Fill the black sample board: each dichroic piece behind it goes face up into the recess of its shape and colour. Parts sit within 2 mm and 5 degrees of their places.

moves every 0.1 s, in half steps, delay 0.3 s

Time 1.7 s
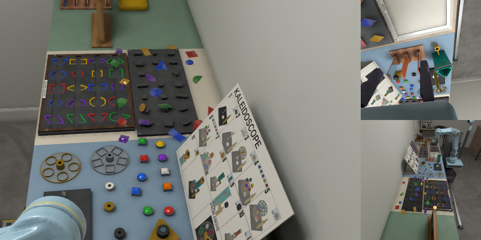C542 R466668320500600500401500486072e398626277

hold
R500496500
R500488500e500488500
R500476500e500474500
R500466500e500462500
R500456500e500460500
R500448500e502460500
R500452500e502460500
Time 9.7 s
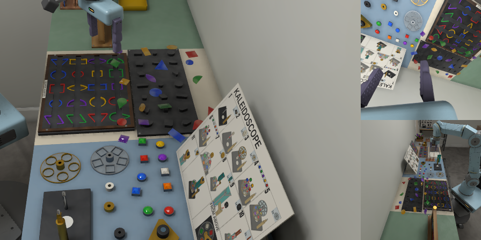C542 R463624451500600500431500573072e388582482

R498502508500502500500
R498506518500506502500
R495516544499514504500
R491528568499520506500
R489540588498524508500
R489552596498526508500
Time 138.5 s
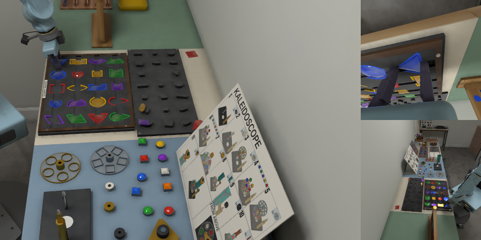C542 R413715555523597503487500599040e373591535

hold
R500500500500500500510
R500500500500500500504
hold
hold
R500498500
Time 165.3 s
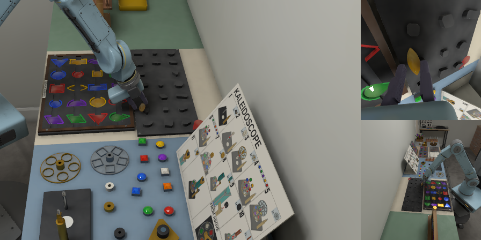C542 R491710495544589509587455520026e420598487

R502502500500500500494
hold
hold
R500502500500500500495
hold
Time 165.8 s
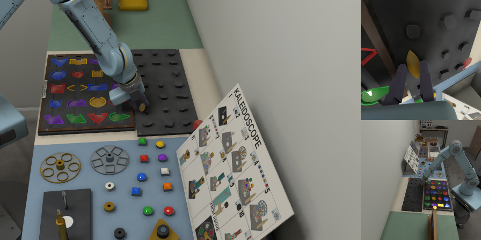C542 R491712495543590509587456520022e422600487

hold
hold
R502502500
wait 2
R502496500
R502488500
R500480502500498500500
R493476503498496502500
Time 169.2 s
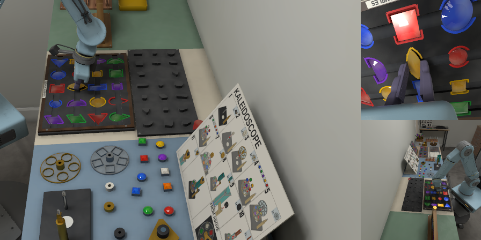C542 R434713519471596496486500599021e410594506

R502506500
R500506500
hold
hold
R500502500500500500510
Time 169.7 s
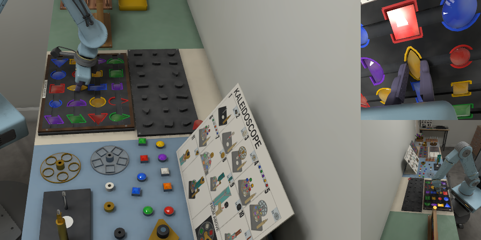C542 R434715519471596496487500599021e411595507

R500502500500500500504
hold
hold
hold
R500492500
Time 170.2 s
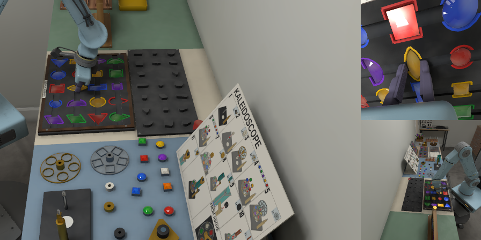C542 R434715519471596496487500599026e412595507

R500482502
R500470500
R507466497500502498531
R531472488499508496500
R558480480497514495500
R588490470495520493500
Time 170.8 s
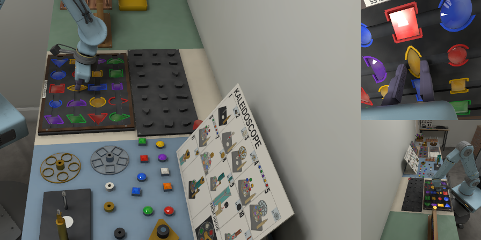C542 R434711519471596496487500599026e409593506

R610498463494524490500
R623502459496526489500
R623502459496526489500
R626500458496526489500
R625502460496526489500
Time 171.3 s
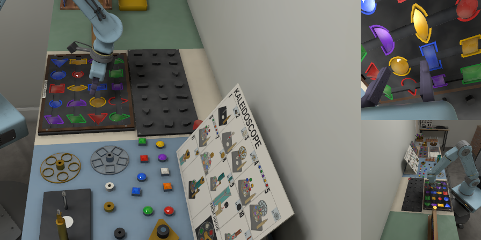C542 R453707513476597497501504600057e413595504

R624502457497526487500
R624502457499526487500
R625502460498526489500
R623502459498526489500
R615504461500524490500
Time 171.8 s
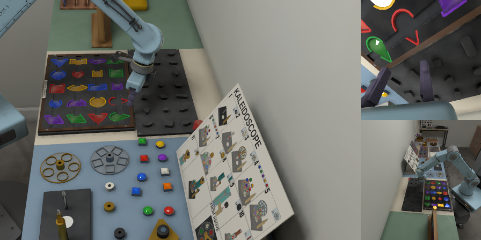C542 R487707501486599498526506596057e429607501

R608506464500522490500
R599510468500522490500
R583510475500520492500
R575510475502518492500
R553510483501512494500
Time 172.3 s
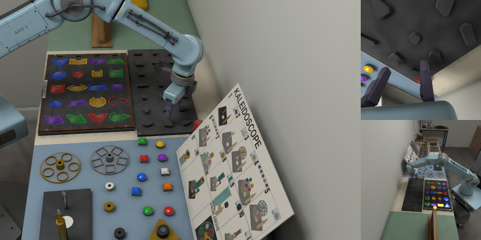C542 R519707490494600499548503587057e446628496

R531508490501506496500
R513502499
R504502499500502498500
hold
hold
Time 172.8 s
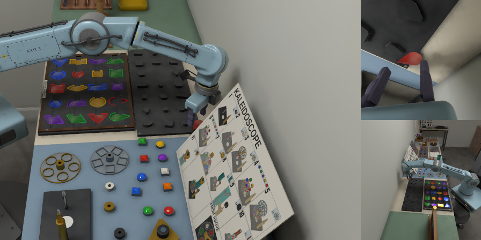C542 R536709485500600500560500580057e455648490

R500512500
R500522500
R500524500
R500520500
R500516500
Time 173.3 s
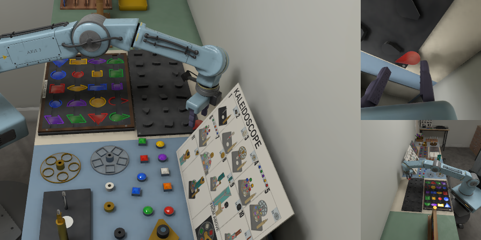C542 R536711484501600500560499580057e455648490

R500512500
hold
hold
R500502500500500500492
hold
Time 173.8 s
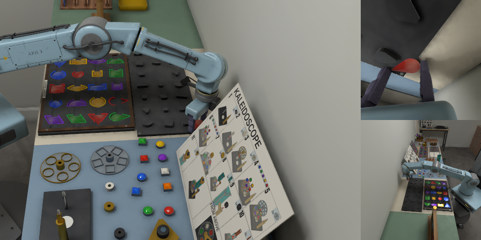C542 R536716484500600500560500580056e456650490

hold
R502500502500500500494
hold
hold
hold
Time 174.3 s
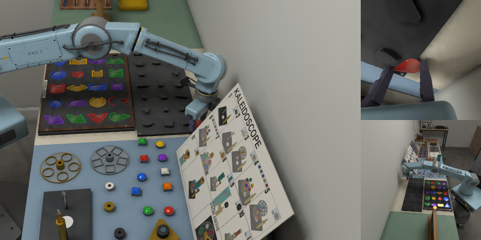C542 R536716484500600500560500580051e456650490

hold
R500492500
R500482500
R496470499
R490464498
R470472498
R449484497
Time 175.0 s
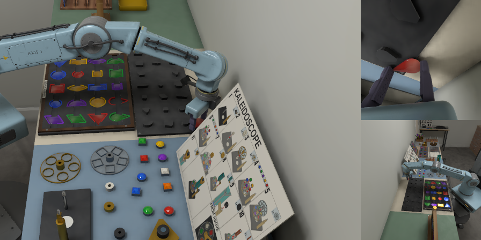C542 R536714484500600500560500580051e456649491

R435492496
R426500494
R421508495
R439508497
R466508499
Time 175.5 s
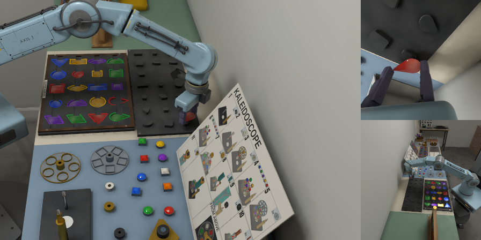C542 R526708484501600500561499580051e449632493

R486506499
hold
hold
hold
R500508498
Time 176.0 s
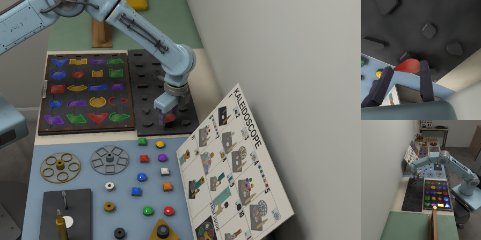C542 R513710483500600500561500580051e441621494

R500514498500500502500
R500516500
R500512500
R500508500
R500506500
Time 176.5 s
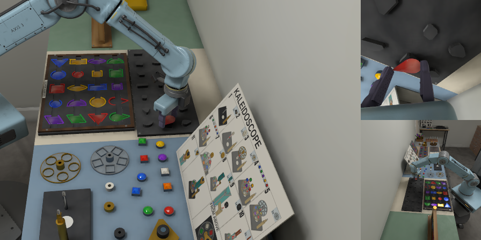C542 R513712483499600500561501580051e442622494

hold
hold
R500502500500500500510
R500502500500500500505
hold
hold
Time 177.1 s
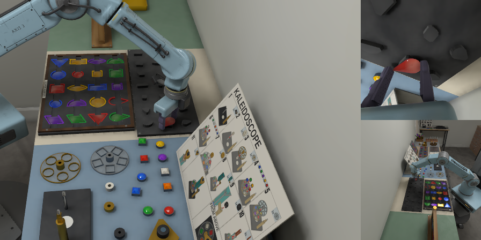C542 R513713483499600500561501580051e443623494

R500496500
R502488502
R502480502
R500474500500502500500
R499474496500514500479
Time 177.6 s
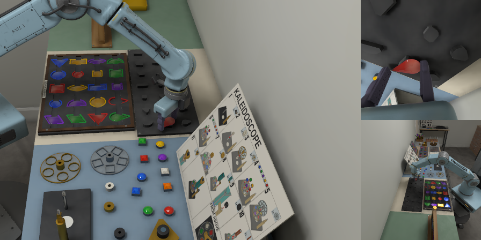C542 R513713483499600500561501580056e443623494

R499480494500534500500
R500490492500554500500
R499498487500574500500
R499500485500584500500e501506513
R499500485500586500500
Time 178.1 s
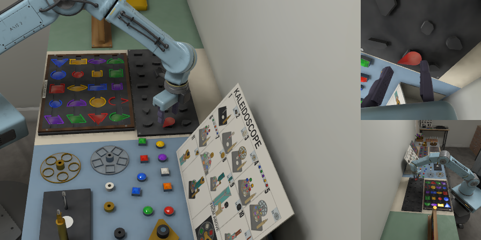C542 R513707482499600500570500572046e441620495

R499500484500586500500
R501500486498586500500
R501500486500584500500
R499502487500580500500
R499500487500564500500
